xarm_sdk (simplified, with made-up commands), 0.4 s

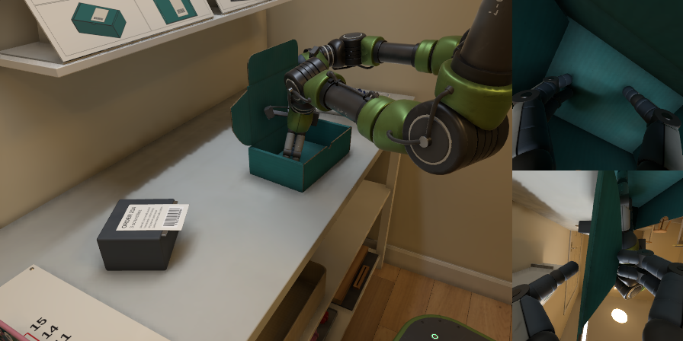R 591 -25 941, -15 93 -34, -95 -23 -21, 51, tips 0 -34 130, 12 33 131, -12 35 131. L 532 56 801, 13 12 -98, 53 -85 -3, 73, tips 0 46 145, 12 -44 147, -12 -44 147. Base. Camera -5 747 1289, 59 -62 -51, -74 -67 -4
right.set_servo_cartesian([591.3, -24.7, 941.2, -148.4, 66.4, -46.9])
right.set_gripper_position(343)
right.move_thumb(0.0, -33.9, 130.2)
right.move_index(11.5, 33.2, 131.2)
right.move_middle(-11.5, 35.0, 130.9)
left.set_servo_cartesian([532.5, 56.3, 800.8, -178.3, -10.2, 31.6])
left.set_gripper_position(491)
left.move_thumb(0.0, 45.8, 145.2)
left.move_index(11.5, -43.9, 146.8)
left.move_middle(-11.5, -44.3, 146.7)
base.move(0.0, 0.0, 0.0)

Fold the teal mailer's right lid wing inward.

right.set_servo_cartesian([588.4, -34.9, 941.5, -149.9, 66.9, -48.3])
right.set_gripper_position(331)
right.move_thumb(0.0, -33.6, 130.3)
right.move_index(11.5, 32.5, 130.9)
right.move_middle(-11.5, 32.4, 131.2)
left.set_servo_cartesian([529.6, 58.1, 789.8, -178.3, -10.1, 31.5])
left.set_gripper_position(390)
left.move_thumb(0.0, 41.0, 145.5)
left.move_index(11.5, -44.3, 146.8)
left.move_middle(-11.5, -39.1, 148.2)
